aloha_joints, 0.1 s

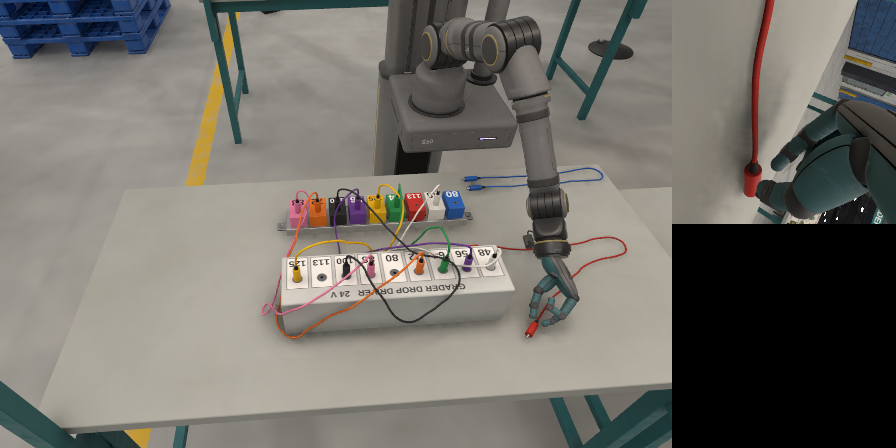R joints -10 60 6 84 40 -28 -105, 668 73 26, 53 -63 -57, 70 71 -12, 4, tips 13 27 104, 13 51 104, 5 37 62. Torso joints 583. Base. Camera 1086 -338 748, -69 4 -72, 7 100 -1
[-0.168, 1.049, 0.105, 1.465, 0.705, -0.491, -1.838, 0.05, 0.013, 0.027, 0.104, 0.013, 0.051, 0.104, 0.005, 0.037, 0.062, 0.583, 0.000, 0.000, 0.000]

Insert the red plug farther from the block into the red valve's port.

[-0.141, 1.114, 0.111, 1.411, 0.640, -0.499, -1.800, 0.11, 0.012, 0.024, 0.105, 0.013, 0.054, 0.105, 0.005, 0.037, 0.062, 0.583, 0.000, 0.000, 0.000]
